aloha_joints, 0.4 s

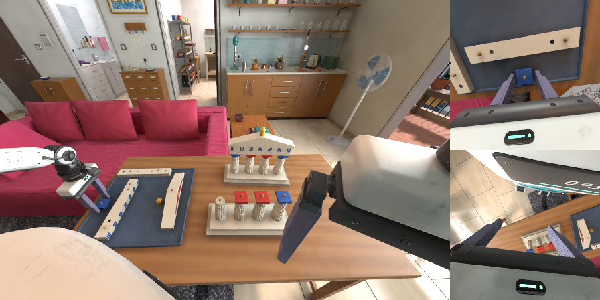R joints 115 23 -71 122 -54 101 -74, 248 -60 374, 0 0 -100, 1 100 0, 128. L joints 65 105 -100 85 -79 56 -84, 214 668 37, 0 0 -100, -86 -50 0, 56. Torso joints 391. Base. Camera 146 41 593, 69 38 -61, 48 -88 0
[1.128, 1.834, -1.750, 1.480, -1.380, 0.982, -1.464, 0.44, 2.010, 0.408, -1.238, 2.121, -0.948, 1.756, -1.290, 1.00, 0.391, 0.000, 0.000, 0.000]

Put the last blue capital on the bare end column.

[1.120, 1.816, -1.769, 1.464, -1.369, 0.955, -1.469, 0.22, 2.010, 0.408, -1.238, 2.121, -0.948, 1.756, -1.290, 1.00, 0.391, 0.000, 0.000, 0.000]
